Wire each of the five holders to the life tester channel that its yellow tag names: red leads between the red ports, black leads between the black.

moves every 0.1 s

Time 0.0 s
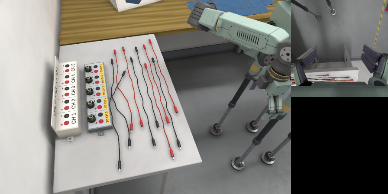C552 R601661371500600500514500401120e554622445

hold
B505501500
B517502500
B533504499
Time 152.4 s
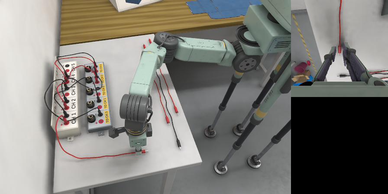C552 R493682337500600500486500599020e517640422

R499510501499500500500
R499514501
R500514500
R500512500
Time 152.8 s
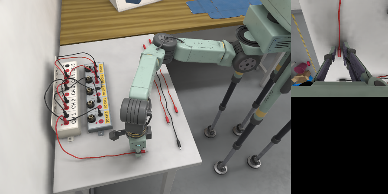C552 R493688337500600500486500599020e516643423

R500507500
R500503500
hold
R500501500500500500489
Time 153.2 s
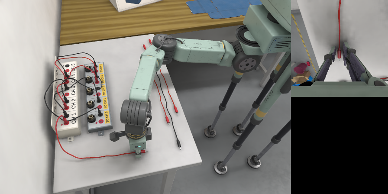C552 R493689337500600500486501599020e516644424

hold
hold
hold
R500500500500500500497
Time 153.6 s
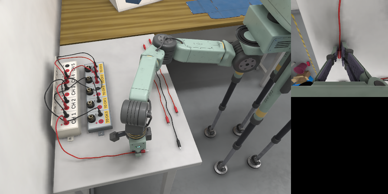C552 R493690337500600500486500599010e516644424

hold
hold
R500497500
R499492502500500502500
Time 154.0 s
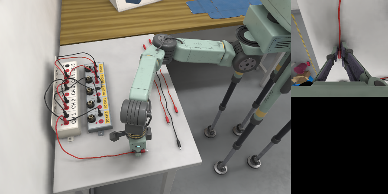C552 R493689337500600500486500599010e516644424

R497483506499500505500
R493475513499499509500
R487468523498499515500
R482466533497499520500
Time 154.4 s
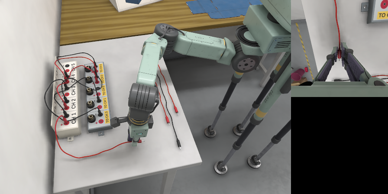C552 R489678345482598497485500599010e517637431

R478470541496498522500
R475478546497498522500e510488557
R471487549497498522500e512497560
R469494550496499522500e514504560
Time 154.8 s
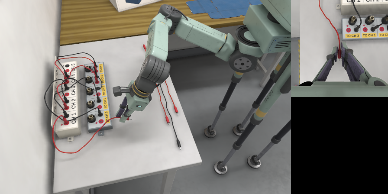C552 R478669364452587491481500598010e521631454

R466501549496499523500
R465507546495498524500
R466511537496498523500
R467512528496499520500
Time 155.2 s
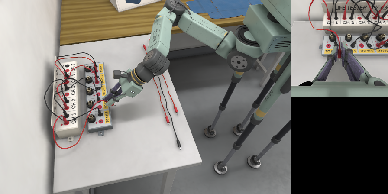C552 R463672382426566484479500598010e528637478

R470510515497499515500
R471509506498499510500
R475505500
R479503497
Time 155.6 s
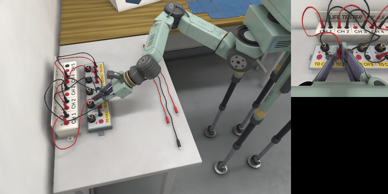C552 R452675384419556482478500598010e529644482

R484501496
R490501497
hold
hold
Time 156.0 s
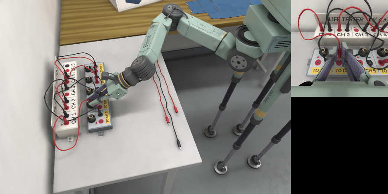C552 R448676383419556482478500598010e528645480

R500500500
R500500500500500501500
hold
hold
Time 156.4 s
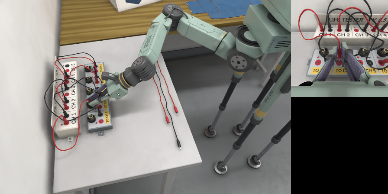C552 R448676383419556482478500598010e528645480

R501502500
R502505500500500499500
R502506500
R502506500
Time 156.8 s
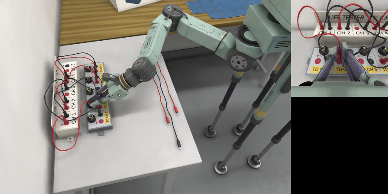C552 R449678383419556482478500598010e528646480

R502505500
hold
R503502500
R506501501
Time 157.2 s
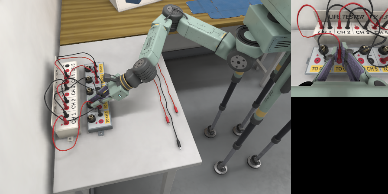C552 R449678383419556482478500598010e528646480

R509500501
R510499501
R509499501
R508500501499500499495
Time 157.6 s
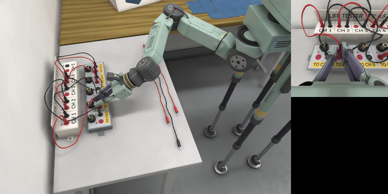C552 R453677384419556482478500598010e529646482

R505501500
R502503499
hold
hold
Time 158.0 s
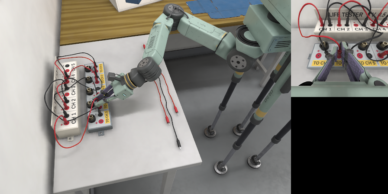C552 R453678384419556482479500598010e529646482

hold
R500505499
R500508499
R500511499
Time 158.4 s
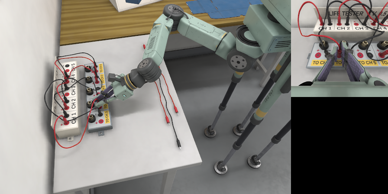C552 R453679384419556482478500598010e529647482

R500511499
R500509499
hold
hold
R500505499e500496498
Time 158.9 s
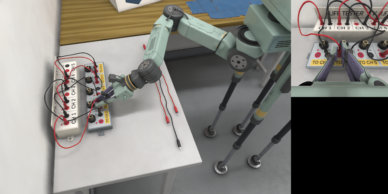C552 R453680384418555482478500598010e529648482

R500502499500500498510
R500501499500500498507
hold
hold
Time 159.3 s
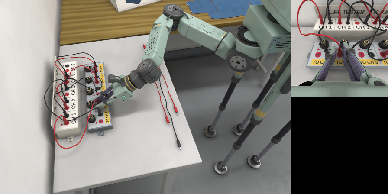C552 R453680384419556482478500598017e529646482

R500499500
R502497501
R505493502500500500503
R509488506500497499500
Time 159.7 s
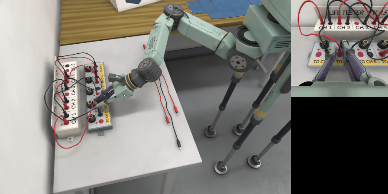C552 R454679384419556482478501598018e529646482

R511485511501494497500
R513483520502489493500
R515483527503485490500
R516485535505482489500
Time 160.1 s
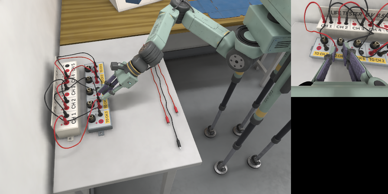C552 R460672392428564472465500594020e538642492

R516488541506479488500
R516490546506478488500
R518492549507478489500
R521494552508478489500
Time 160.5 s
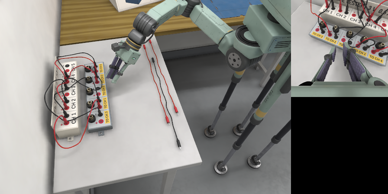C552 R467667411449577461438500579020e551643505

R522496553509479490500e519511516
R523498555510479491500e515510512
R523501557511478491500e515504510
R523502556511479492500e514500508
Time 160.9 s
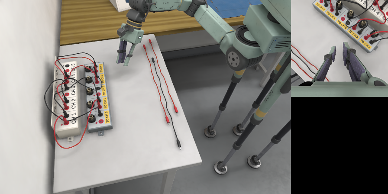C552 R476666434472587460417500556020e559646511

R523504556512479493500
R523506554512479494500
R522509552513479494500
R521511550514479495500e519482505
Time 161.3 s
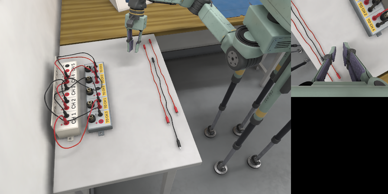C552 R486668457491595470404500529020e565646514

R520514547514479497500e525469504
R519516544514479498500e522478504
R517520539514479499500e516495505
R514522532513480500500e515499505
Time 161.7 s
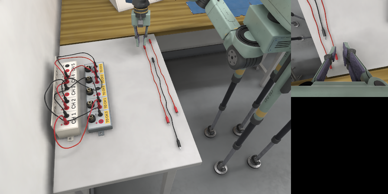C552 R494675475500599488400499497020e574639517

R511520523511484500500e516489502
R508515516508489500500e513489501
R504510509504493500500e507496501
R501506504
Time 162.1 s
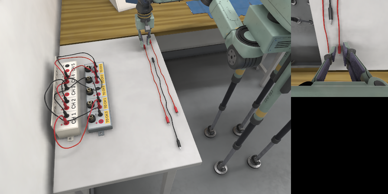C552 R497682483501600499402500479020e579636518

R500502501
hold
hold
R500505500500500501500
R500509499
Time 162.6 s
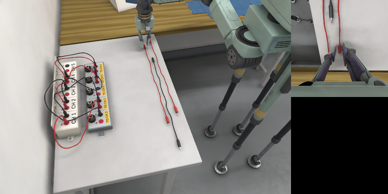C552 R497683483500600500402500479020e580636518

R500514500
R500515500
R500512500
R500507500
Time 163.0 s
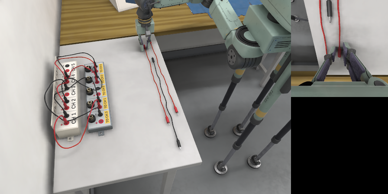C552 R497689483500600500402500479020e580639519

hold
R500501500
R500500500501500500489
hold
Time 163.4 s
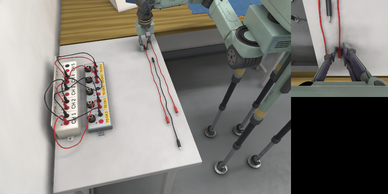C552 R497689483500600500402500479019e580639519

R500500500500500500500
hold
R500500500500500500497
hold
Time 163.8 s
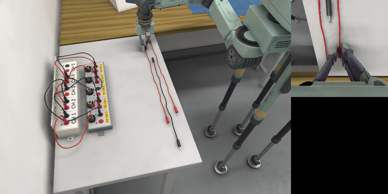C552 R497689483500600500402500479010e580639519

hold
R500497500
R499492499499501500500
R498482497497505500500
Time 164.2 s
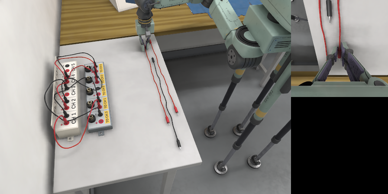C552 R497688483500600500402500479010e580639518

R498472494494509499500
R495462487491514499500
R492457479488517499500
R488457469486519500500
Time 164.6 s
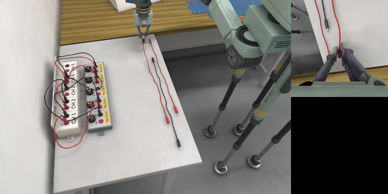C552 R495673477500599488400499498010e577634516

R485461461485520501500
R481468454486521502500
R479475451487520503500
R478481448488518504500
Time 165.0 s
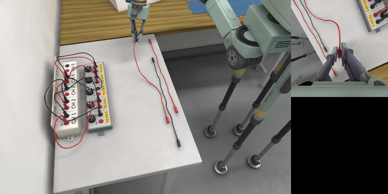C552 R488659459491595469404500527010e572630513

R476485445488518504500
R474489446488517505500
R472492446489517506500e480503491
R471496447490517507500e479505491
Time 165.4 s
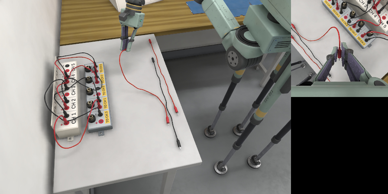C552 R477653436476588458414500551010e564628508

R470499448490517508500
R467502449490517509500e479498486
R464504450491517509500e474503483
R460507452491518510500e470506480
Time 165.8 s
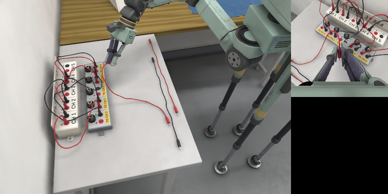C552 R464654414456578456429500571010e554628502

R457510456491520511500e469508478
R453513461492521513500e470504475
R451516469493521514500e468513474
R447519479494521515500e468518473
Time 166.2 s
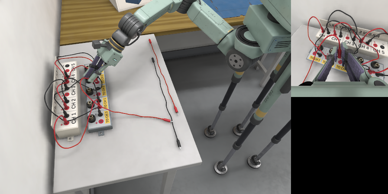C552 R444658397432564464453500588010e540631491

R447520490494521514500e471521474
R451517497496517512500e475519475
R458515500498512510500e480519479
R466511500500507507500e485514482
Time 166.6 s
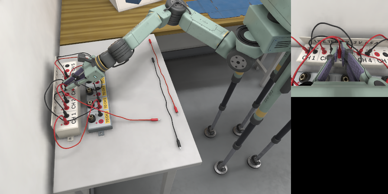C552 R424665394416550478475501597010e529639480

R474508499500504503500
R483504499
R490503500
hold
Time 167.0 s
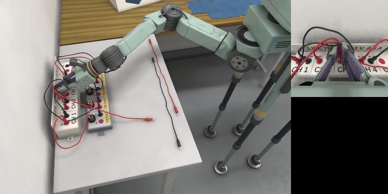C552 R416668393414548481478501598010e526642475

hold
hold
R498502504501500502500
R498505505
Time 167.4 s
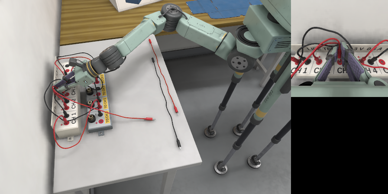C552 R416668393414547481478500598010e526642475

R499507504
R500507503
R501505502
R501506502
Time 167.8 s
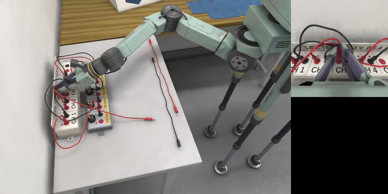C552 R416670394413546481478500598010e526644476

R502505502
R504502503
R506501503
R507501503
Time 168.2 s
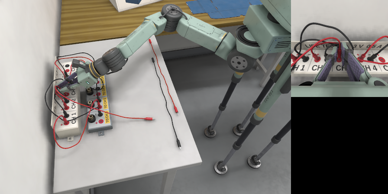C552 R417670394413546481478500598010e526644477

R506501503
R505501503500501500495
R503502502
R501504502501500499500
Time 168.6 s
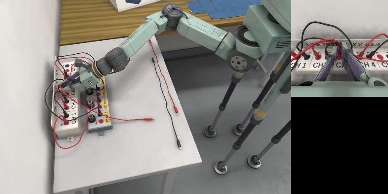C552 R419670395413545481479500598010e527644479

hold
R500504501
hold
hold
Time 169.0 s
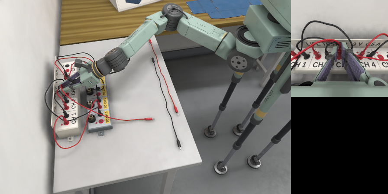C552 R419670395413546481479500598010e527644478

hold
hold
R501507502
R501510502
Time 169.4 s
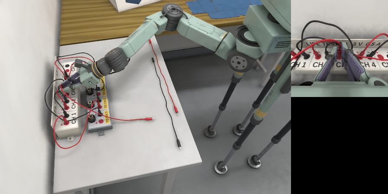C552 R419670395413546481478500598010e527644479

R501513502
R501515502
R500514502
hold
